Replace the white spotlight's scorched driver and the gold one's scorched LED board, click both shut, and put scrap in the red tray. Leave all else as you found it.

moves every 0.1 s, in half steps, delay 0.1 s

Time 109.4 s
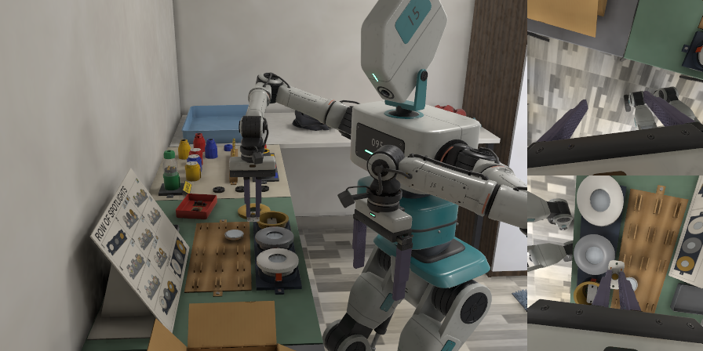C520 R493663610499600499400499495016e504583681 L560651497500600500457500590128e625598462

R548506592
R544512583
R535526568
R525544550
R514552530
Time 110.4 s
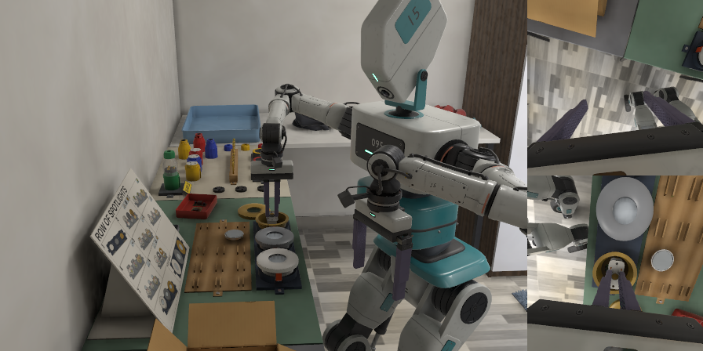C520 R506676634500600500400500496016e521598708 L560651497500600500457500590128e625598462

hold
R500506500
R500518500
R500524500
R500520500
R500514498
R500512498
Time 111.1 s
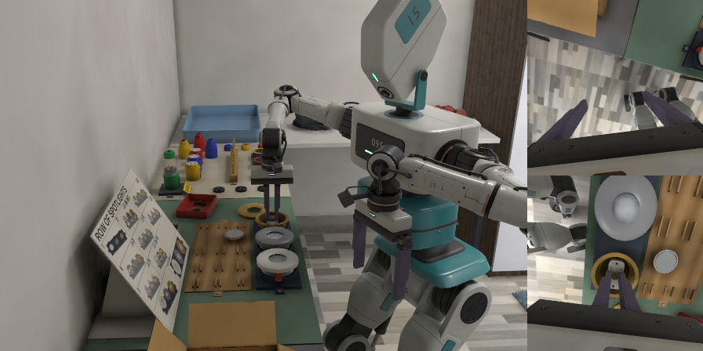C520 R506680634500600500400500496016e520599707 L560651497500600500457500590128e625598462

R500510500
hold
hold
R500500500
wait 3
R500500500500500500511
hold
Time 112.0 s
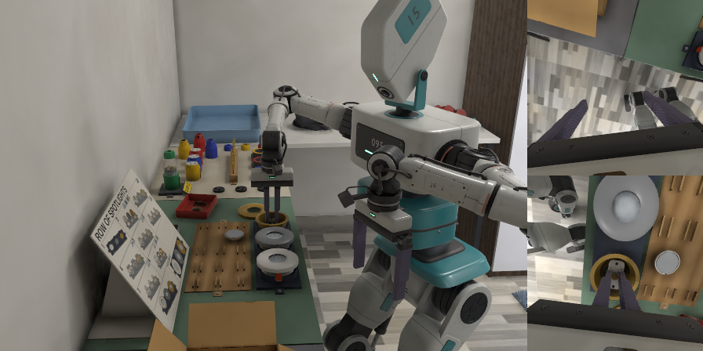C520 R506681634500600500400500496016e519599707 L560651497500600500457500590128e625598462

hold
hold
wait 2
R500494500
R500476500
R498456498
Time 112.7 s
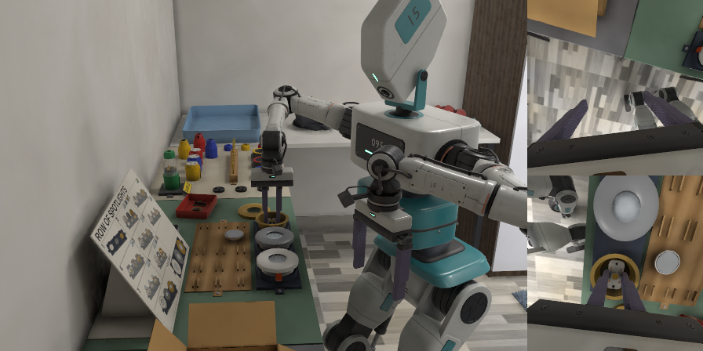C520 R506681634500600500400500496027e520599707 L560651497500600500457500590128e625598462

R485438495
R469438486494500499500
R450458474481500498500
R431480465469500498540
R414492461463500498540
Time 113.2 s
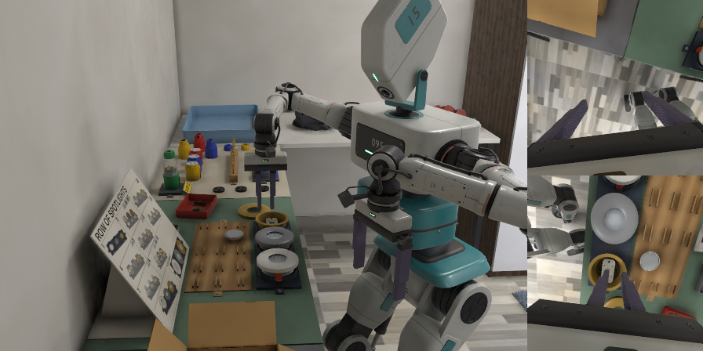C520 R499667631500600493400500496027e521597707 L560651497500600500457500590128e625598462

R409500458463500499540
R423512463469500500540
R443528473476500501536e490502490
R466550483
R482558492
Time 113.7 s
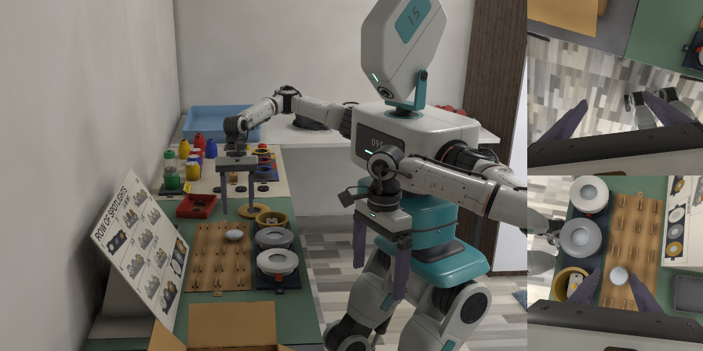C520 R479669621502593464400501496067e520599707 L560651497500600500457500590128e625598462

R493554497
R498538500
hold
R502504500
hold
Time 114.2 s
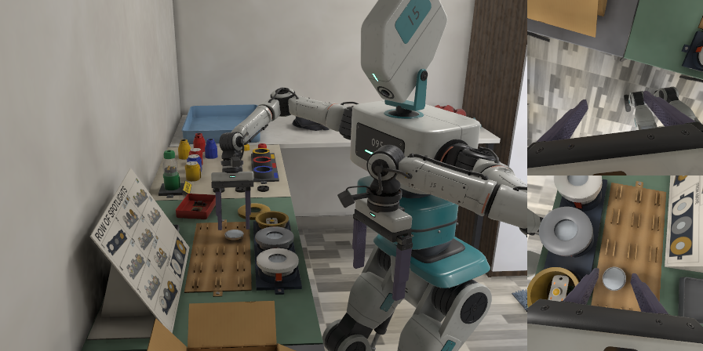C520 R476681620502593463400500496074e517601705 L560651497500600500457500590128e625598462

hold
R498508502
R498518502
R500522500
R500518500498500500500
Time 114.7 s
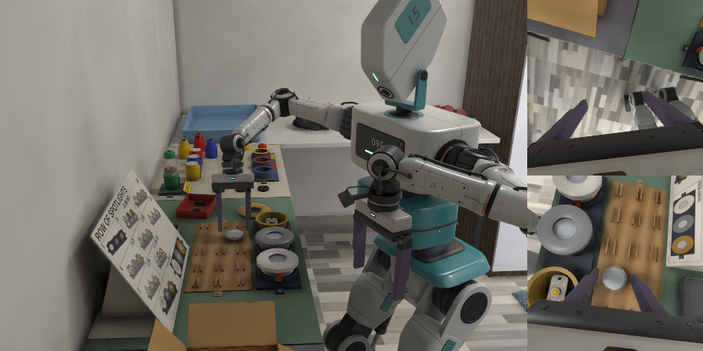C520 R476683620502593463400500496074e517601705 L560651497500600500457500590128e625598462

R500510500
hold
hold
R500500500500500500479
hold
hold
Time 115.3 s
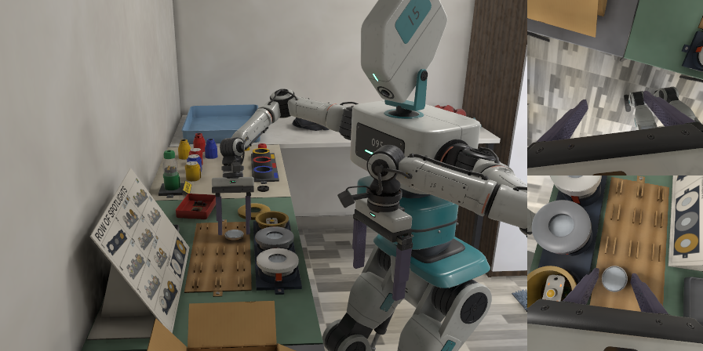C520 R476685620501593462400500496074e517602705 L560651497500600500457500590128e625598462

hold
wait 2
R500498500
R500482500
R500462500
R500440500
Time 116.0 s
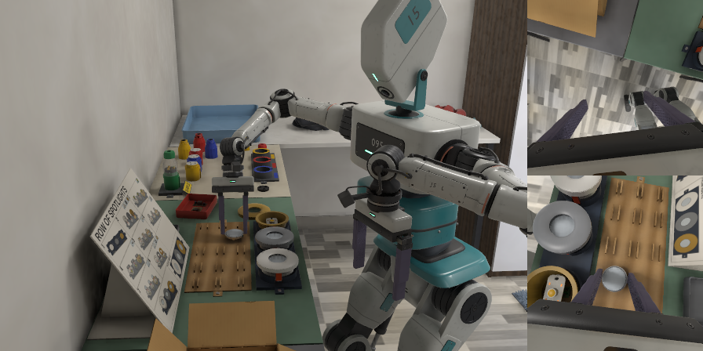C520 R476684620501592462400500496058e517602705 L560651497500600500457500590128e625598462

R502426502
R516422507
R536432515
R563456526
R583480534
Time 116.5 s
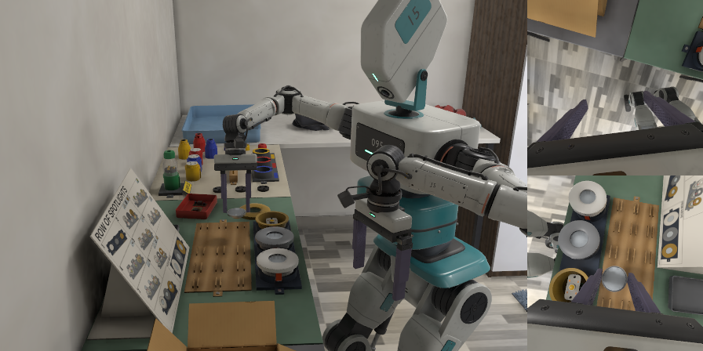C520 R480665622501592462400499496058e522600709 L560651497500600500457500590128e625598462

R592496538
R589506537
R572524530e565536527
R551540520e549534518
R529542510
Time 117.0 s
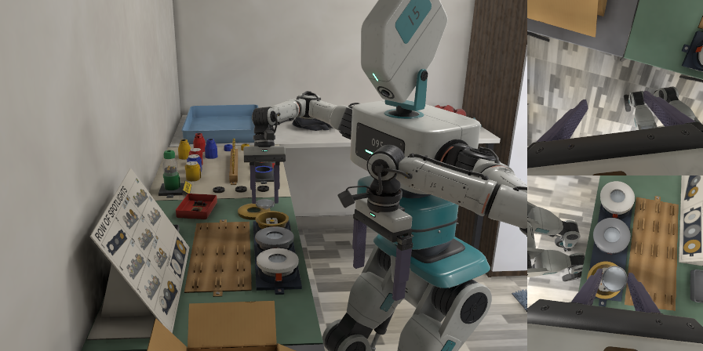C520 R502665631501592462400499497058e541609720 L560651497500600500457500590128e625598462

R511536504
R502522502
hold
hold
hold
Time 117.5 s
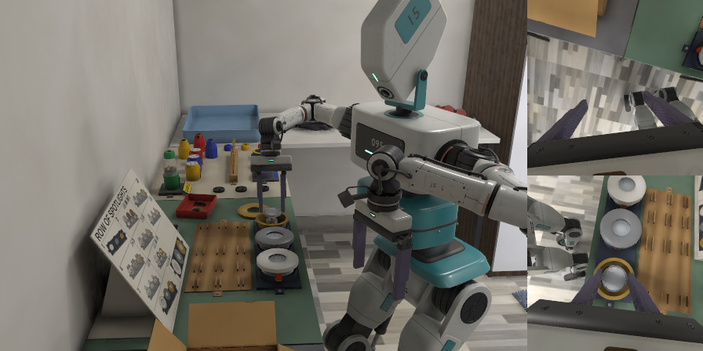C520 R506672633501593462400500496058e545612722 L560651497500600500457500590128e625598462

hold
hold
R500498498
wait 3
R500512500
R500524500
R500524502
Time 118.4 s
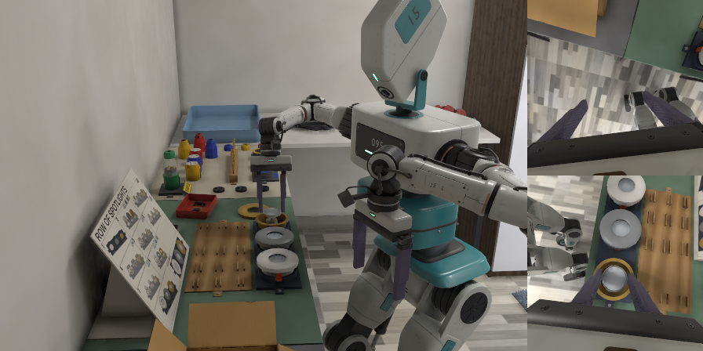C520 R506673632501592462400500496058e545611722 L560651497500600500457500590128e625598462

R500516500
R500512500502500500500
R500510500
R500506500
R500502500
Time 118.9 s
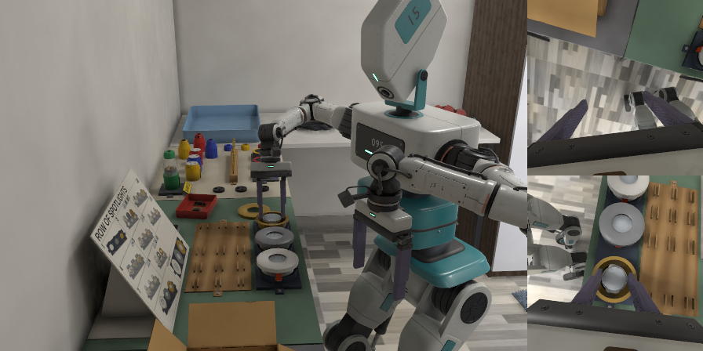C520 R506678632502593463400500496058e544611721 L560651497500600500457500590128e625598462

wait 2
R500502500500500500510
R500502500500500500503
R500492500
R498474500
R496452509
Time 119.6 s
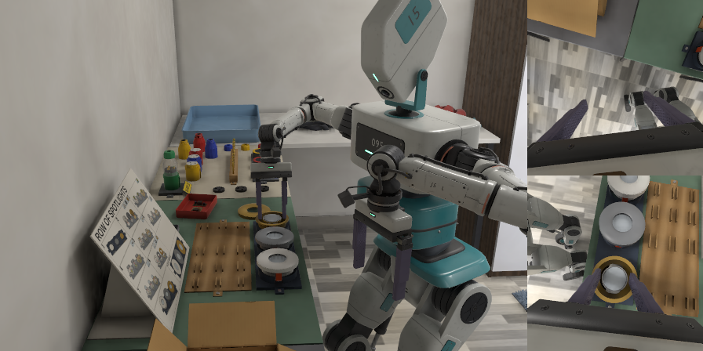C520 R506678633502593463400500496065e544611721 L560651497500600500457500590128e625598462

R491444524
R481454545508500500500
R473474565522500499500
R468492582531500500540
R463500596531500502540e493502495
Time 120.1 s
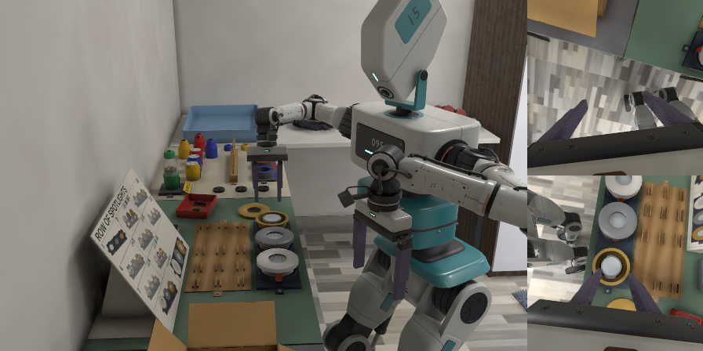C520 R502666642501595469400500496061e546611722 L560651497500600500457500590128e625598462

R462506600531500502540
R461510596533500501540
R468522580527500501540
R477538556516500501527
R487554535508500500500
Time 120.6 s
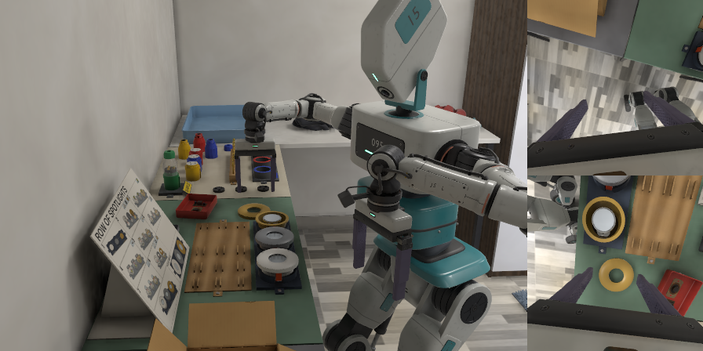C520 R492668666501600496400500496101e545610722 L560651497500600500457500590128e625598462

R493562516
R497560505
R500546500
R500528500
hold
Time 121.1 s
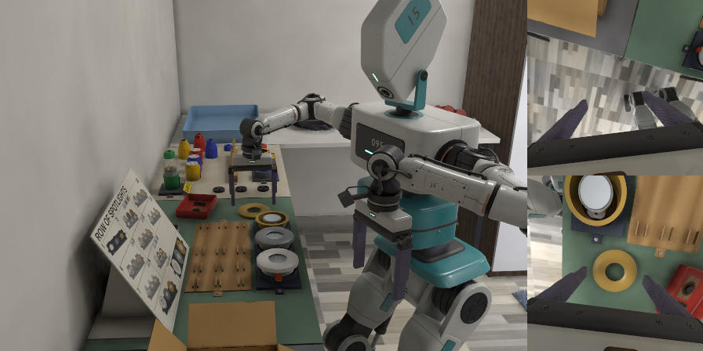C520 R490683671501600500400501496128e545610722 L560651497500600500457500590128e625598462

R500502500
hold
hold
R500510498
R500522498500500502500e500508498
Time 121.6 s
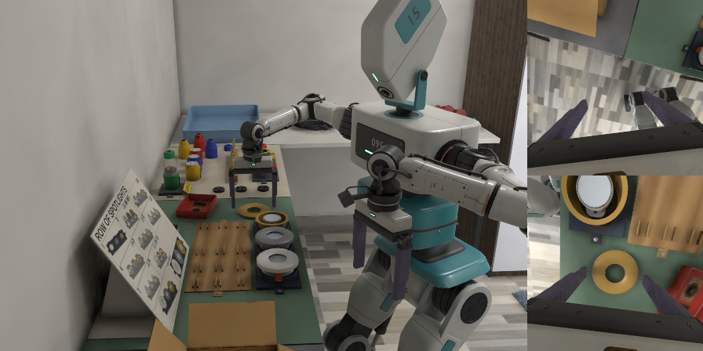C520 R490685671500600500400500496128e545610722 L560651497500600500457500590128e625598462

R500526500
R500522500
hold
R500504500
hold
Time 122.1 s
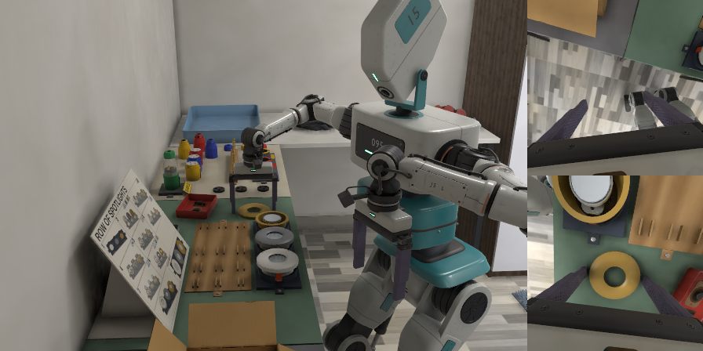C520 R490690671500600500400500496128e545611722 L560651497500600500457500590128e625598462

R502500500500500500460
R502500500500500500460
R500500500500500500460
hold
R500500500500500500460
R500500500500500500490
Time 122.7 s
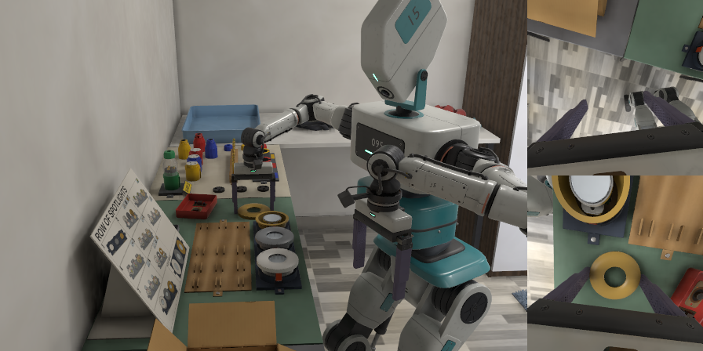C520 R490690671500600500400500496113e545611722 L560651497500600500457500590128e625598462

R500492500500500500490
R500474500500500500490
R500452500
R500432500
R503422493
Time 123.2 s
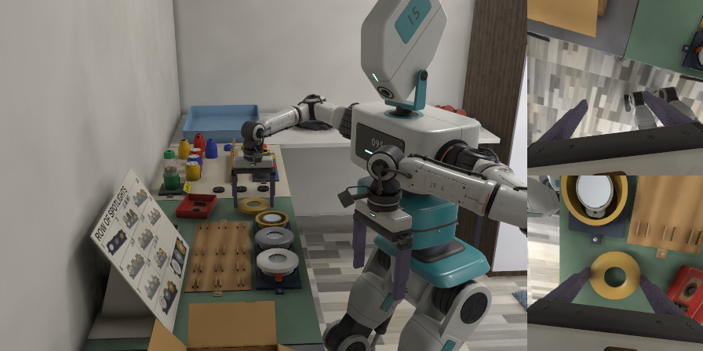C520 R490682671499600500400499496113e546611722 L560651497500600500457500590128e625598462

R507420484
R517436462
R527460433
R533482415
R538496408
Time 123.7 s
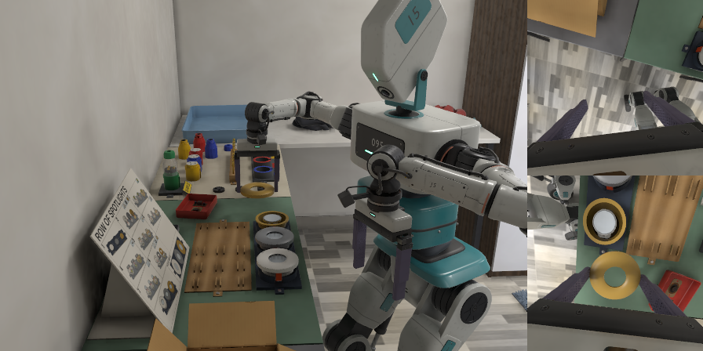C520 R495666660499600500400499496113e541608720 L560651497500600500457500590128e625598462

R540502406
R536504409
R531516422e442472457
R523534444e459478468
R513542467
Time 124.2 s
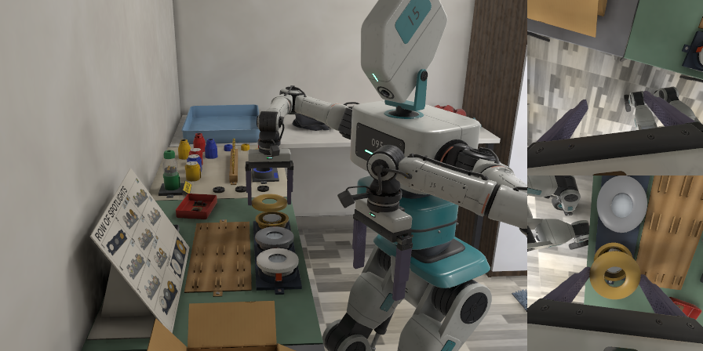C520 R504669637500600501400500496113e524601711 L560651497500600500457500590128e625598462

R507540484
R503528495
R500512498
hold
hold
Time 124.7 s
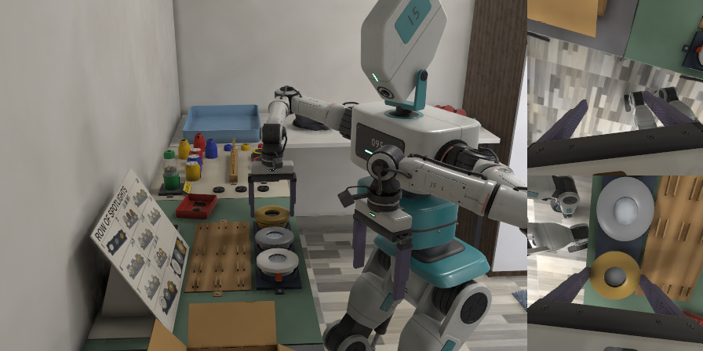C520 R506676634500600500400500496113e520600707 L560651497500600500457500590128e625598462

hold
R500506500
R500512500
R500514500
R500514500
R500512500
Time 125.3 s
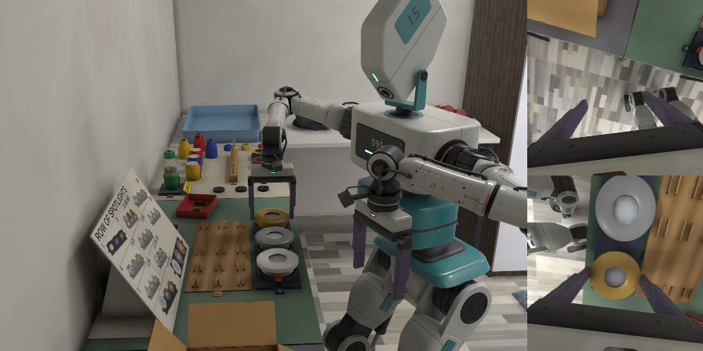C520 R506678634500600500400500496113e520600707 L560651497500600500457500590128e625598462

R500516500
R500522500
R500526500
R500530500
R500534500
